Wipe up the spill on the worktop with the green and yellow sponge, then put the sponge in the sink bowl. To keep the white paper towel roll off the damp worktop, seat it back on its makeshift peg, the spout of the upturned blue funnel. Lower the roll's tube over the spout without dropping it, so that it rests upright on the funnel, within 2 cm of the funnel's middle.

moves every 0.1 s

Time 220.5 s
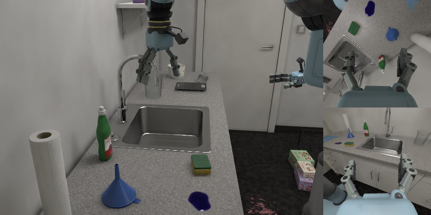C521 R646603599403516479478497598104e722570537 L498558456501600501420501440104e522472385

hold
hold
L499502500500502501500
L497505501501505502500
L495508502502508503500
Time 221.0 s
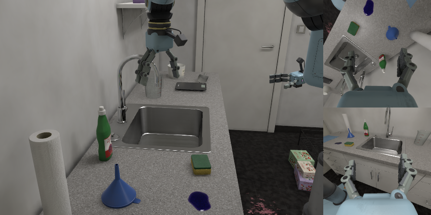C521 R646603599404516479478497598104e722570537 L497559457499600502417500444104e522472385

L492511503502512505500
L491514504503515507500
L489517506503519508500
L489519508504522509500
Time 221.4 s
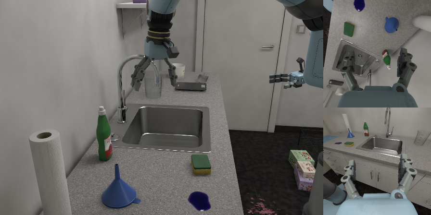C521 R646603599404516479478497598104e722570537 L494564458492599506408495460104e520477384

L488521509503526511500
L489522511504529513500
L490523513504532514500
L492523516504535516500
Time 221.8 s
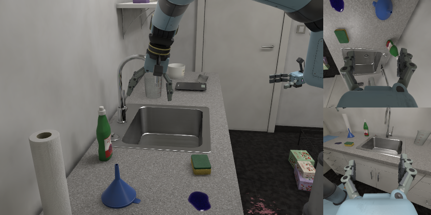C521 R646603599404516479478497598104e722570537 L489575463479596519403478503104e519484383

L495522518504538518500
L498519521505539520500
L499515523507538522500
L499509525508536523500
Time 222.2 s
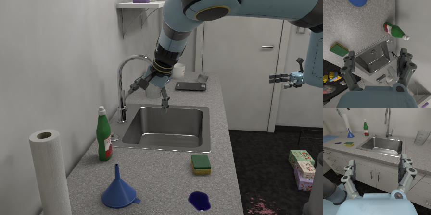C521 R646603599404516479478497598104e722570537 L488582471468586540427451547104e519495379

L498502527510532524500
L496495528512527525500e507530487
L496489528515523524500e510535486
L498486526515521524500e513536485
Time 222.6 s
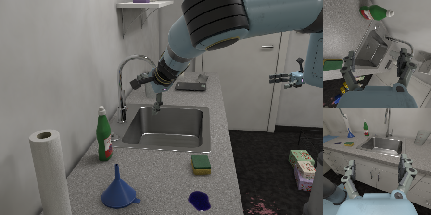C521 R646603599404516479478497598104e722570537 L487580482463565566468424557104e521507374

R500499499 L503485523514521525500e514538486
L510486520513521525500e515539487
L516488517511522525500e516538488
L521493514509522526500e519539489
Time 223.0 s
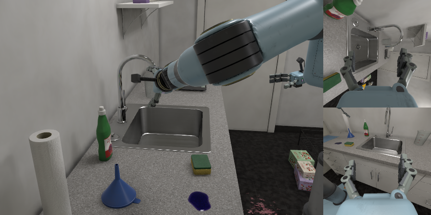C521 R646603599404516479478497598104e722570537 L491575489466543584507412548104e526521369

L526499510507522526500
L531504507505521525500
L533509505502521525500
L535515502499520525500
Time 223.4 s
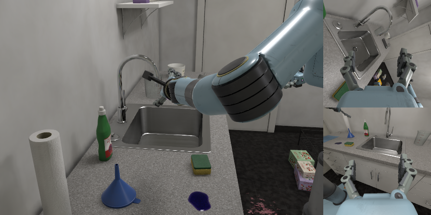C521 R646603599404516479478497598104e722570537 L502576492481527594550420533104e535535366

L535522500497520524500
L535526499495519523500
L533532497493518522500
L531535494492517521500
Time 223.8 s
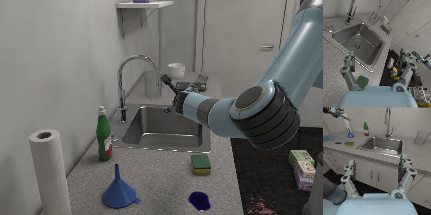C521 R646603599404516479478497598104e722570537 L517587491497529596580443520104e544548365

L529537492491516520500
L526538491489514519500
L523539491488513517500
L520538490488512515500
